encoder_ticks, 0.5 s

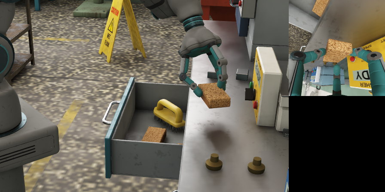R joints -5 23 30 74 -39 67 63, 625 -160 907, -7 -59 -80, 81 -51 30, 63, tips 0 -45 179, 39 25 179, -28 16 175. Camera -320 -1046 1444, 56 72 -41, 79 -61 1
1986,2311,2393,2894,1602,2812,2767,63,0,-45,179,39,25,179,-28,16,175

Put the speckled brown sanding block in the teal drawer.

1914,2259,2408,2946,1719,2928,2969,48,0,-35,176,30,12,175,-28,16,175
